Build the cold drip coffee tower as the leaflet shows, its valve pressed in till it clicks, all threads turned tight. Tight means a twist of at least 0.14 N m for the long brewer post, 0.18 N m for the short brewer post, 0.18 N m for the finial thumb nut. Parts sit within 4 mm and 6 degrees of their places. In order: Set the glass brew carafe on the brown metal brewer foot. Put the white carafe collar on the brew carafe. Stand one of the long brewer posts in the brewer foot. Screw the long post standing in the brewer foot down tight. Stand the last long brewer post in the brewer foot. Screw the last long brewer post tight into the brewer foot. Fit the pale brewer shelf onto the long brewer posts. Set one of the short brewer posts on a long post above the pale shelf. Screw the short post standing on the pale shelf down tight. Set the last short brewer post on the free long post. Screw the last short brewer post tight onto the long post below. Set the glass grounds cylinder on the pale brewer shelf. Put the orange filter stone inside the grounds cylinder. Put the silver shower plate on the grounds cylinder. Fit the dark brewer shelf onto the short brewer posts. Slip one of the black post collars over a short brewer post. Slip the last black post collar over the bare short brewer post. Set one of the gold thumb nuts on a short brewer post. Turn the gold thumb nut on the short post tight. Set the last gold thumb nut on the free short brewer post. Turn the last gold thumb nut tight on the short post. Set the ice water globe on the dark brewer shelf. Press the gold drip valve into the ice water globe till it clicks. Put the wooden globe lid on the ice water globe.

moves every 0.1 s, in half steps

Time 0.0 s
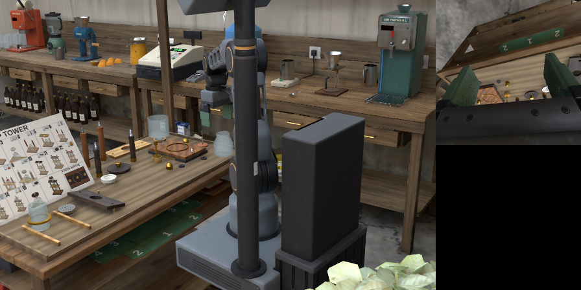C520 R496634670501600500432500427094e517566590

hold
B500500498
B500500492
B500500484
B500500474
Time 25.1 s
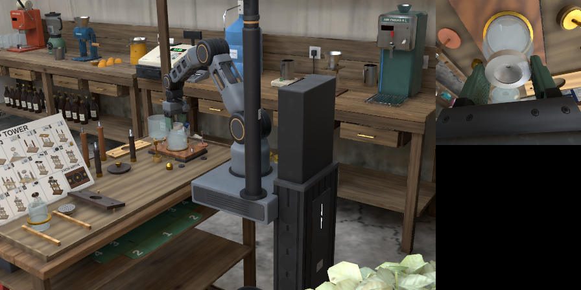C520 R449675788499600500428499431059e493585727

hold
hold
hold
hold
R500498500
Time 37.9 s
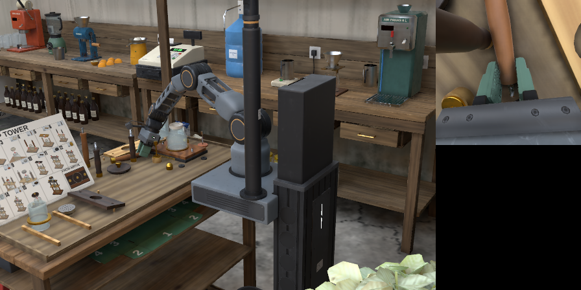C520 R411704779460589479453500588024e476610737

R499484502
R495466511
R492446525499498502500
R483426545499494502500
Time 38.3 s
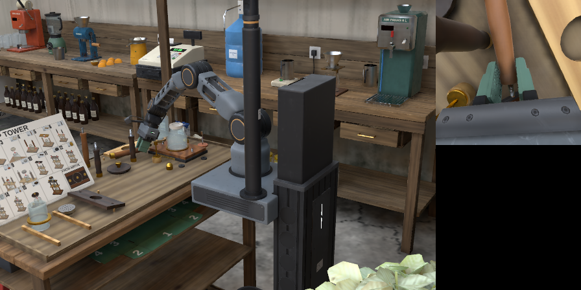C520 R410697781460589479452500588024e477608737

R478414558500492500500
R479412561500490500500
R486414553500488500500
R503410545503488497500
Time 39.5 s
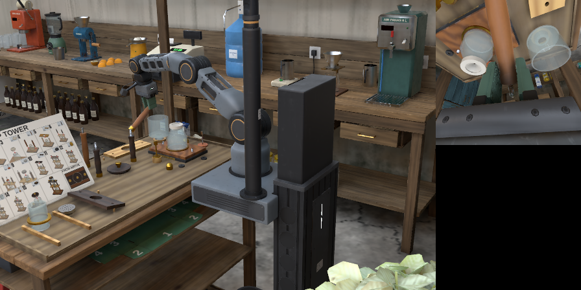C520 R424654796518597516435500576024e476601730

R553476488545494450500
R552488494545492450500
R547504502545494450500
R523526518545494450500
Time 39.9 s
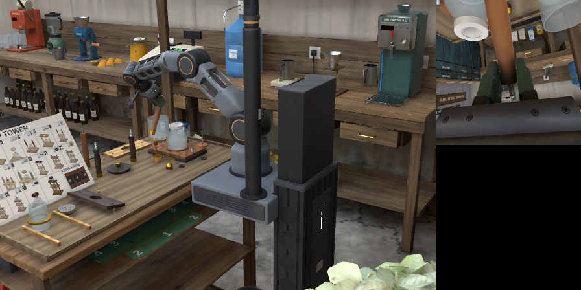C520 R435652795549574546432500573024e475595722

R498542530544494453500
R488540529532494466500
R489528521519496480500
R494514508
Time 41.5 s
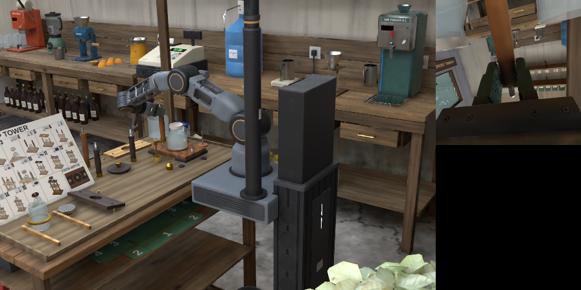C520 R433662801564542564430500571024e465610725

hold
hold
R501516503
R501510503
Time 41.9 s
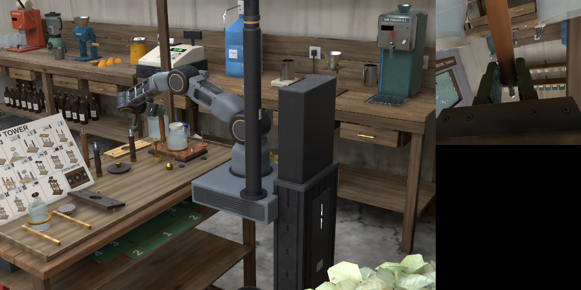C520 R433662801565542564430500571024e465610724

R501502503
R501496503
R499494502
hold
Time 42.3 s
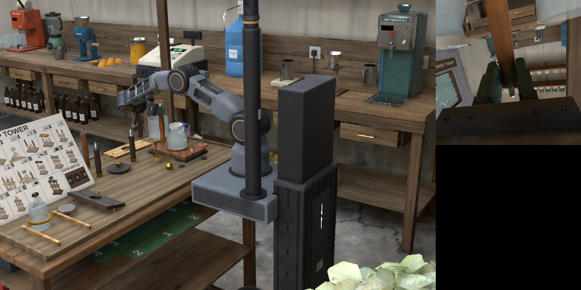C520 R433661801564543563430500571024e465609724

R498506499
R498514499
R500518500
R500516500
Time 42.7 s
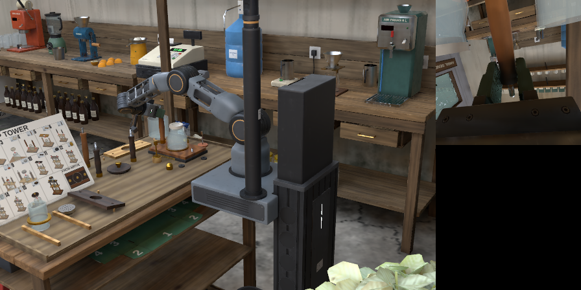C520 R433664801564543563430500571024e465610725

R500512500
hold
hold
R500506500499500502516
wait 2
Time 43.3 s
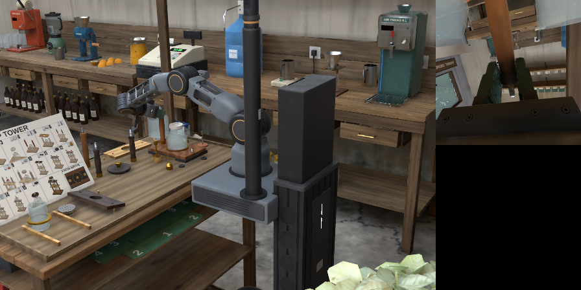C520 R433664802564543563430500571024e465611725

hold
hold
hold
R500500500497496501500
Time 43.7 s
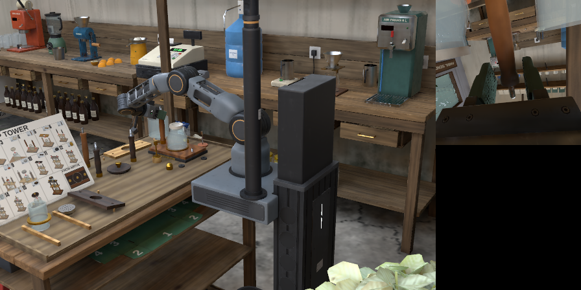C520 R433665801564544563429500571040e465611725

R500502500494488504500
R500502500490478509500
R500502500483464515500
R501502503474454520500
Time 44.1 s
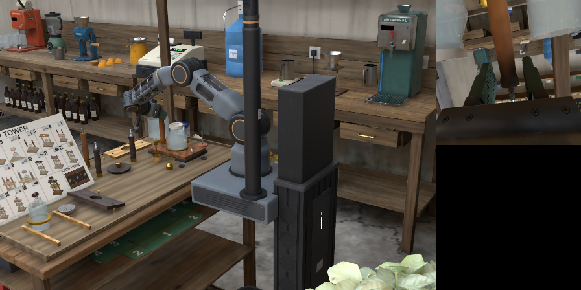C520 R433666802546555570416500555040e469602723

R502502501468446519500
R499502502463442515500
R497504501460438512500
R497504501461440510500
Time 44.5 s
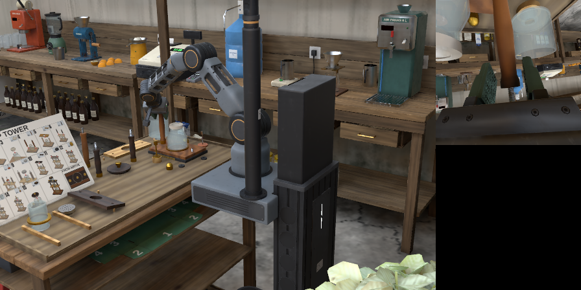C520 R433667802510576564401501515040e481588721

R500502500464446504500
R497500501468452499500
R497500501470456498500
R500500500471454496500
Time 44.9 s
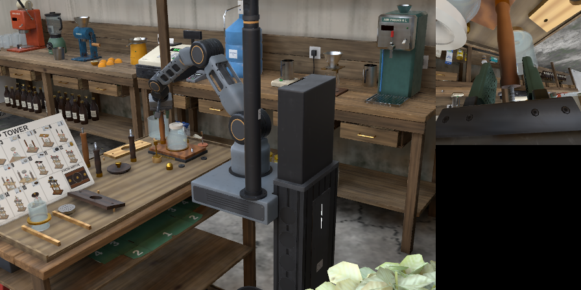C520 R433667802491589544402500481040e487585723

R500500500471450492500
R498502499467444486500
R497502497463438480500
R499502497464434476500
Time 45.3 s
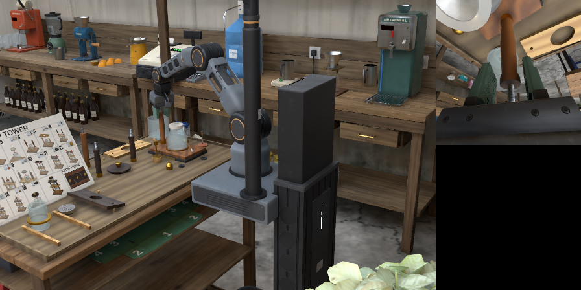C520 R432667801489598516418501443040e487590729

R501500498468434473500
R501500498478426475500
R501500498490412487500
R501500498497402497500
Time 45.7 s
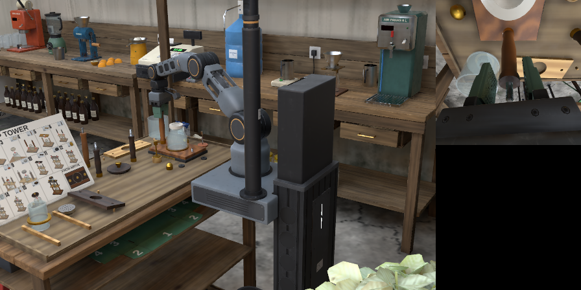C520 R432667801499600500464500407040e483599735

R502500501501398498500
R499502502503398499500
R500502500502398501500
R501500498500398500500
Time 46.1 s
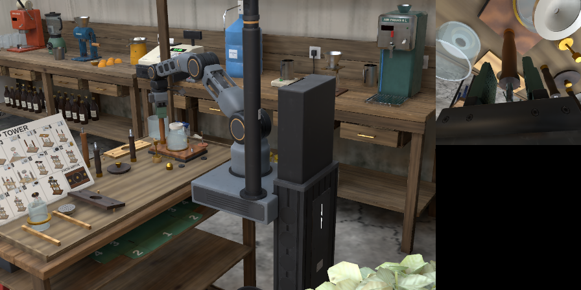C520 R433667801500600500537500407040e483600736

R500498500500398500500
R500500500502398501500
R500500500502400501500
R502500501500400500500
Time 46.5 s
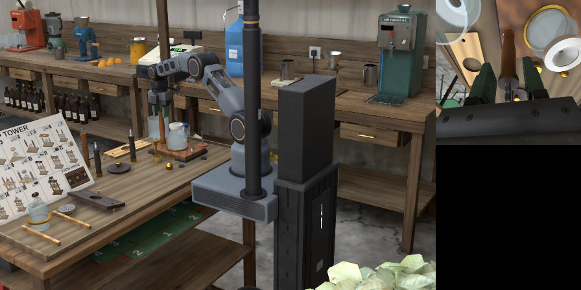C520 R433667801500600500590500456040e483599736

R500500500500398500500
R500500500502400501500
R500500500502404501500
R500500500500420500500
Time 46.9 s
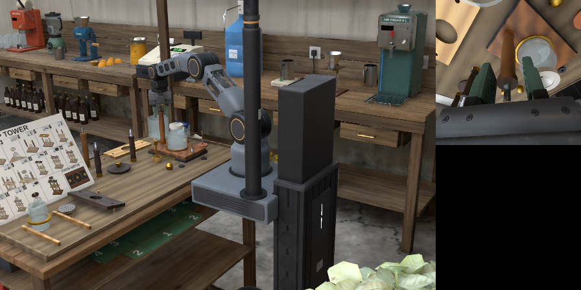C520 R433667801500600500597500526040e483599736

R500500500500444500500
R500500500500468500500
R500500500500486500500
hold
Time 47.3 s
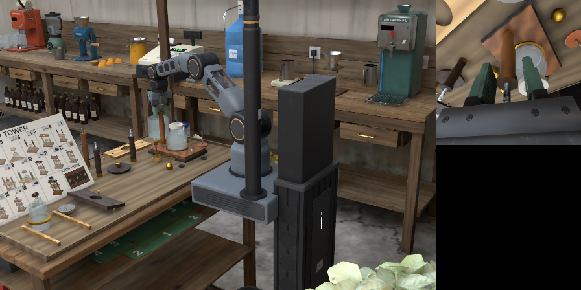C520 R433667801500600500589500545040e483600736

hold
R501500498500502500460
R499502497
R499500497500510500500
R499500497500526500500
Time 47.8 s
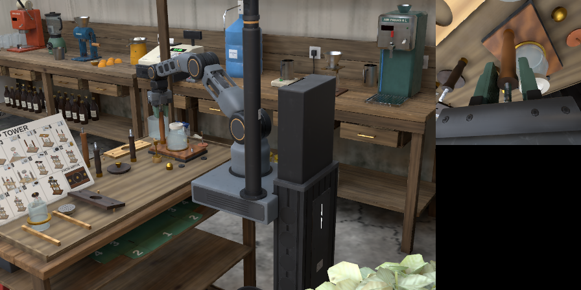C520 R433667801500600500590500544030e483600736

R500500500500562500500
R500500500500594500500
R500500500500610500500
R500500500498612499500
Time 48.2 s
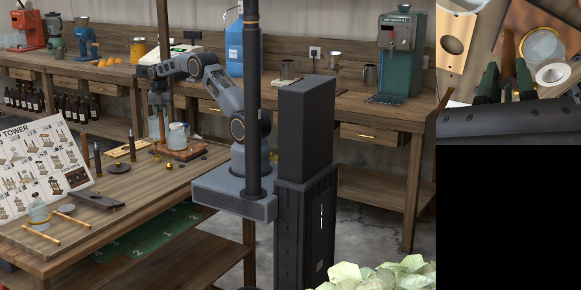C520 R432667801500600500599500484024e483599735

R500500500498614499500
R501500498498614499500
R501500498498614499500
R501500498498614499500
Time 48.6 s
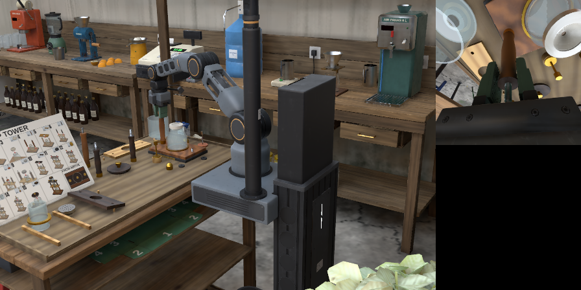C520 R432667801500600501555501416024e483599735

R501500498497614501500
R501500498497612501500
R501500498497612501500
R501498498497614501500
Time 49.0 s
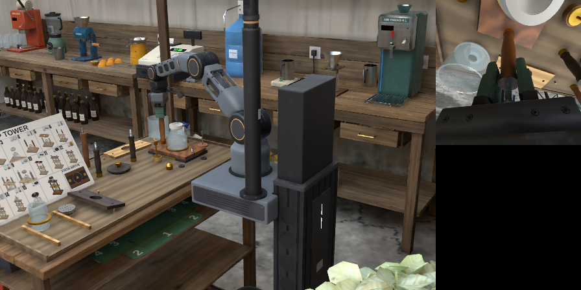C520 R432667801500600501476501403024e483599735

R501498498497614501500
R501498498497614501500
R501498498497612501500
R501498498497612501500
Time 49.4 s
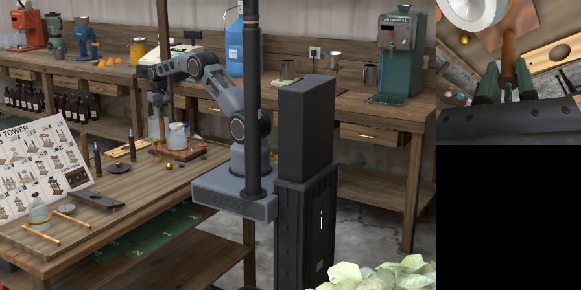C520 R432667801500600501412501452024e483599735

R501498498497614501500
R501498498499614502500
R501498498499614502500
R500498500499614502500
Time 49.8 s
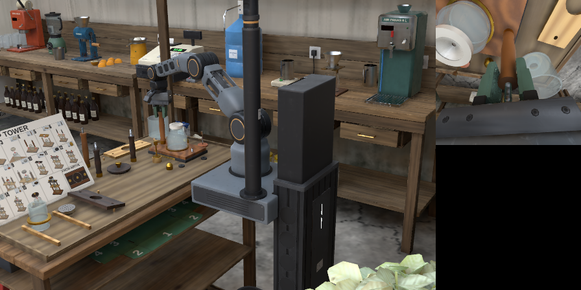C520 R433667801501600501406501533024e483599735

R500498500499612502500
R500498500499612502500
R500498500499614502500
R500498500499614502500
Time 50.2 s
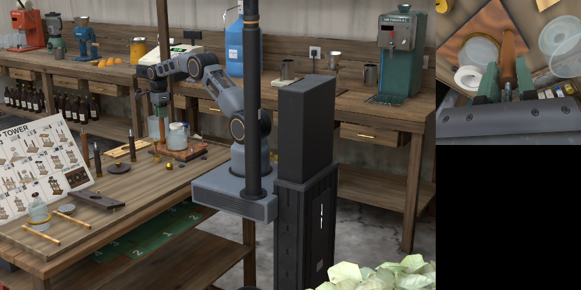C520 R433668801501600500460500592024e483600736

R500498500499612502500
R500498500499614502500
R500498500499614502500
R500498500499606502500
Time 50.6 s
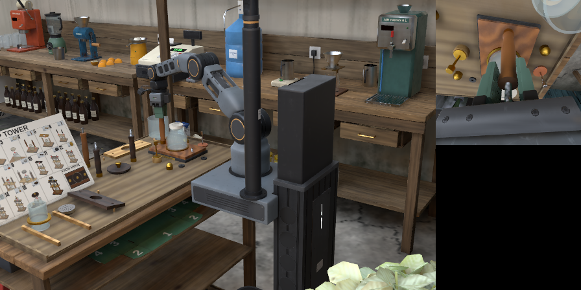C520 R433668801501600500541500591024e483600736

R500498500499568502500
hold
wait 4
R500496500
hold
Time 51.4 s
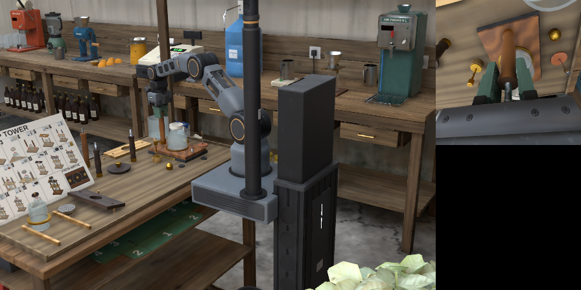C520 R433668801500600500566500575024e483600736

hold
R500496500501500503510
R500496500501498503509
R500496500500488500500
R500496500500474500500
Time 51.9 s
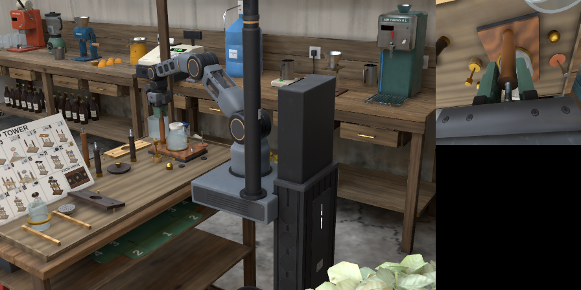C520 R432667801501600500561500579025e483600736

R501496498501440503500
R501498498500406500500
R500502500500390500500
R500502500500388500500
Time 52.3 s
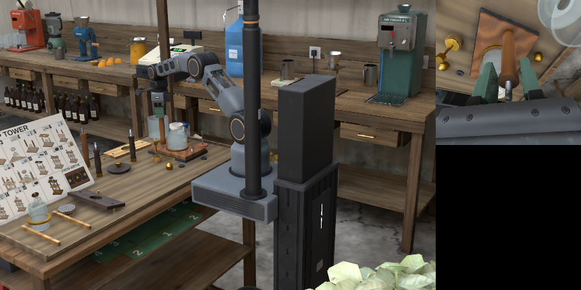C520 R432667801500600500499500600033e483599735

R502500501500386500500
R500500500502386501500
R500500500502386501500
R500500500500388500500
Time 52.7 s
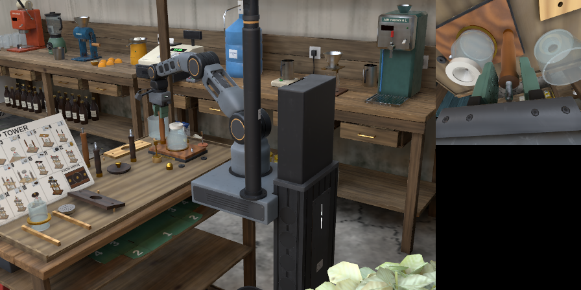C520 R433667801500600500425499567033e483599735

R500500500500388500500
R500500500500388500500
R500500500502386501500
R500500500502386501500
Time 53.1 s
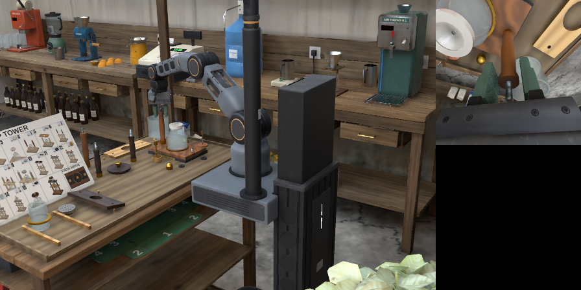C520 R433667801499600500400499490033e483599735

R500500500501386498500
R500500500501386498500
R500500500500388500500
R500500500502388501500
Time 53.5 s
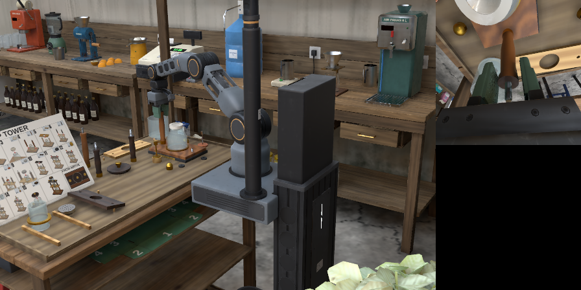C520 R432667801500600500440500420033e483599735

R500500500502388501500
R500500500500386500500
R500500500500386500500
R500500500500386500500
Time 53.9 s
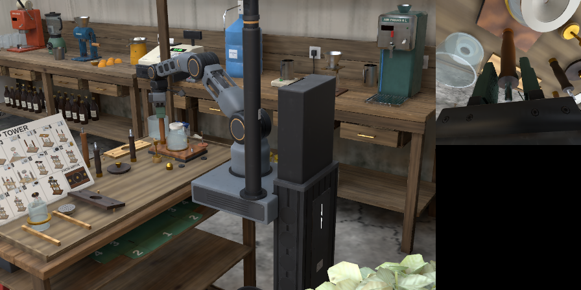C520 R432667801500600500519500402033e483599735

R500498500502388501500
R500500500502388501500
R500500500502386501500
R500500500501386498500
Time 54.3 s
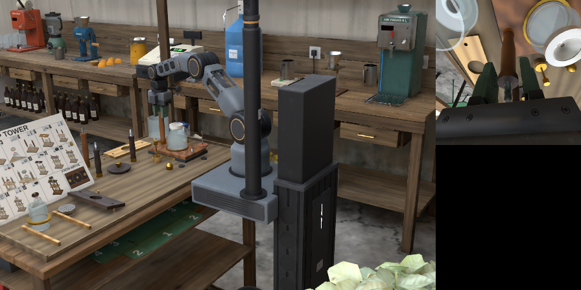C520 R432667801499600500585501447033e483599735

R500500500501388498500
R500500500500388500500
R500500500502386501500
R500500500502394501500
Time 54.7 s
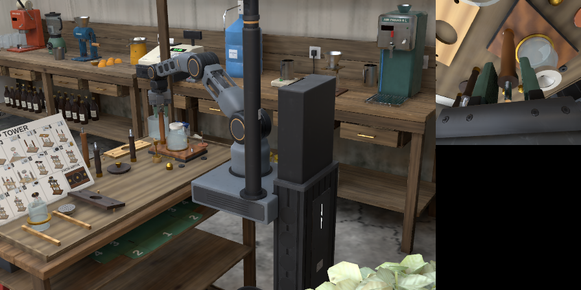C520 R433667801500600501596500526033e483599735

R500500500500432500500
hold
hold
hold
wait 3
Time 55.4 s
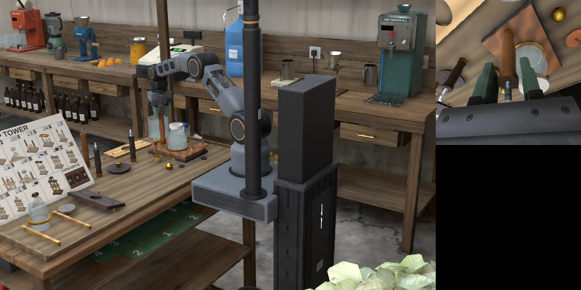C520 R432667801500600500589500545033e483599735

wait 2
R500502500500500500467
R500502500500502500500
R500502500500510500500
R500500500500526500500
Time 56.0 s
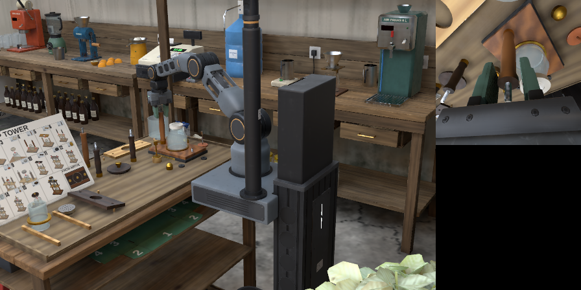C520 R432667801500600500592500540033e483600735

R500500500500560500500
R500500500500594500500
R500500500500610500500
R500500500500612500500
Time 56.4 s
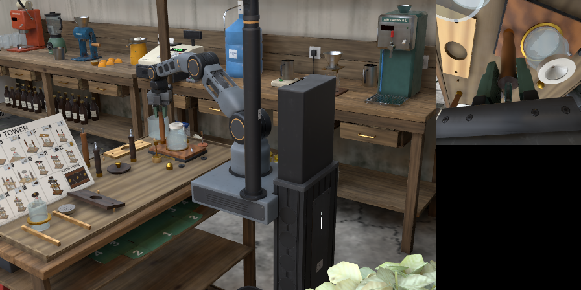C520 R432667801500600501597500474024e483599735

R500500500499612502500
R500500500499614502500
R500500500497614501500
R501500498497612501500
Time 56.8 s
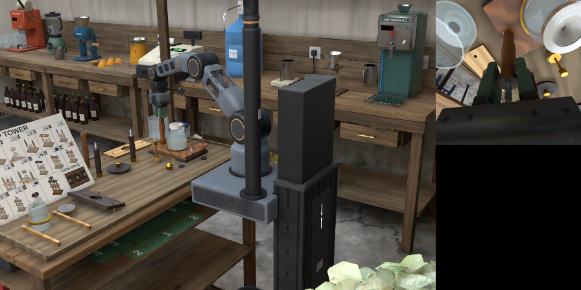C520 R432668801500600501546501411024e483599735

R501500498497612501500
R500500500498614499500
R501500498497614501500
R501500498497614501500
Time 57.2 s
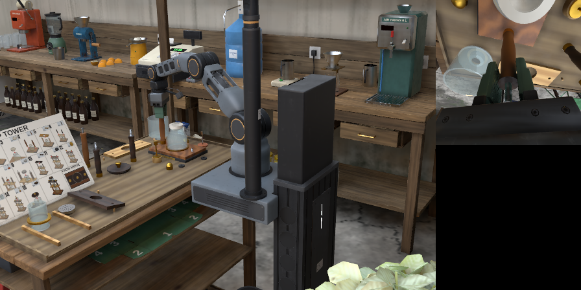C520 R432668801500600501466501406024e483599735

R501500498497614501500
R501500498497614501500
R501500498497612501500
R501500498497612501500
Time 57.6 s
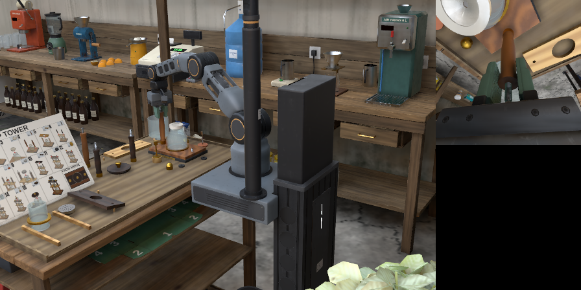C520 R432668801500600501408501461024e483599735

R501500498497614501500
R501500498497614501500
R501498498499614502500
R500498500499612502500
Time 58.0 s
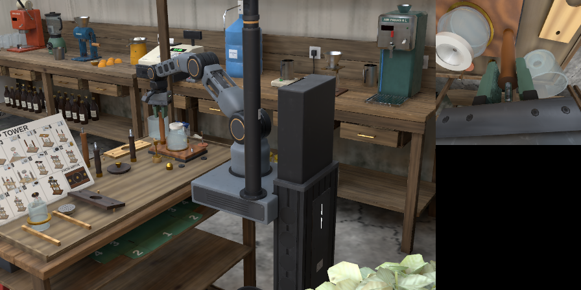C520 R433668801501600501409500542024e483599735

R500498500499612502500
R500498500499614502500
R500498500499614502500
R500498500499614502500
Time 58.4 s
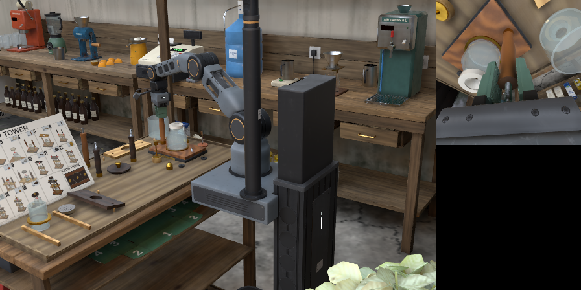C520 R433668801501600500460500592024e483600735

R500498500499614502500
R500498500499614502500
R500498500499612502500
R500498500499604502500
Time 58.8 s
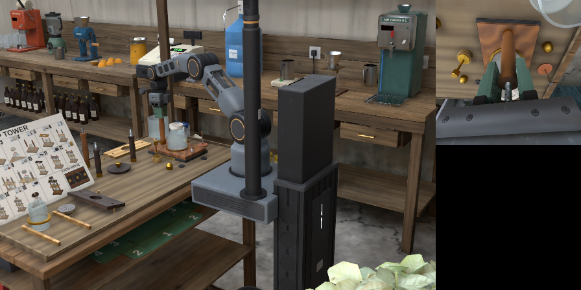C520 R433668801501600500549500587024e483600736

R500498500499566502500
R500498500501526503500
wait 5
R500496500
hold
hold
R500496500499500502510
R500496500499498502509
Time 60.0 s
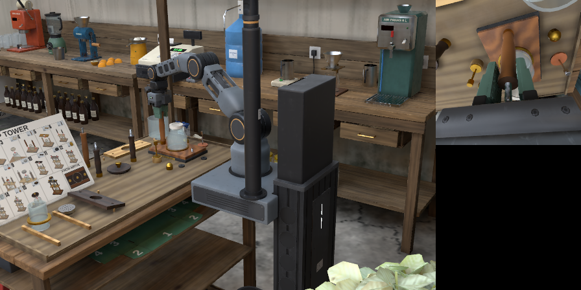C520 R433668801500600500566500575024e483600735

R500496500500488500500
R500496500500474500500
R501496498499440502500
R501500498499406502500
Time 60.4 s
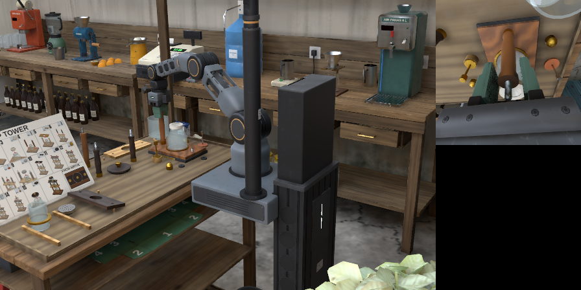C520 R432667801500600500547500588033e483599735

R500502500502390501500
R500502500502388501500
R500500500500386500500
R502500501501386498500
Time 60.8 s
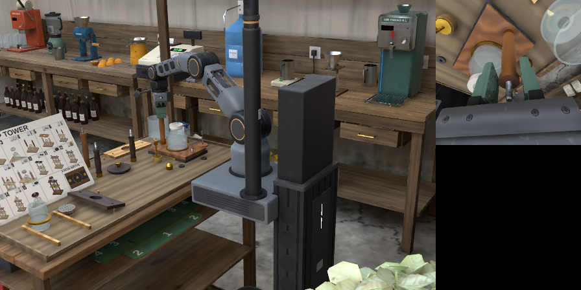C520 R432667801499600500468500595033e483599735

R502500501503386499500
R500500500500388500500
R498500499500388500500
R500500500500386500500
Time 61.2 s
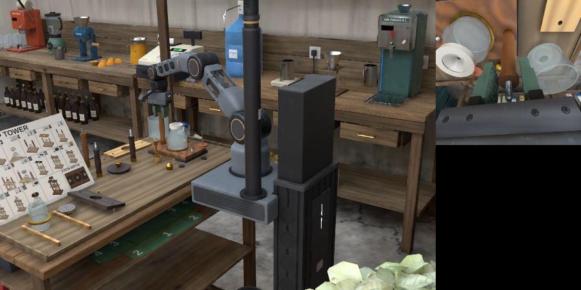C520 R433667801500600500409500541033e483599735

R500500500500386500500
R500500500500386500500
R500500500502388501500
R500500500502388501500
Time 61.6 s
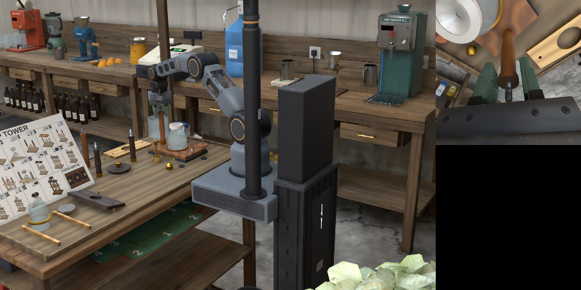C520 R432667801500600500408500460033e483599735

R500500500500386500500
R500500500501386498500
R500500500502386501500
R501498498502388501500
